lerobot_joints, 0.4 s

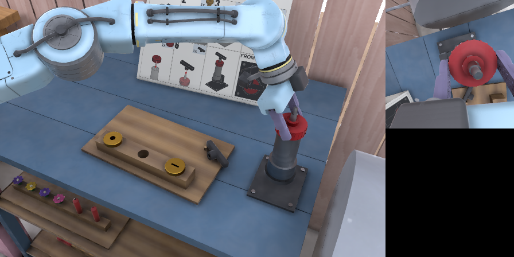R joints -1 76 -57 30 15 73 20, 819 -207 1005, 26 -43 -87, -85 -52 0, 57. Torso joints 584. Camera 385 -581 1483, 34 63 -69, 87 -48 -1
{"j1.pos": -1.4, "j2.pos": 76.4, "j3.pos": -56.8, "j4.pos": 30.4, "j5.pos": 15.0, "j6.pos": 73.3, "j7.pos": 19.8, "grip.pos": 79, "t1.pos": 583.7}

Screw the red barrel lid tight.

{"j1.pos": -3.6, "j2.pos": 67.3, "j3.pos": -44.0, "j4.pos": 49.5, "j5.pos": 21.9, "j6.pos": 53.1, "j7.pos": -4.1, "grip.pos": 97, "t1.pos": 583.8}
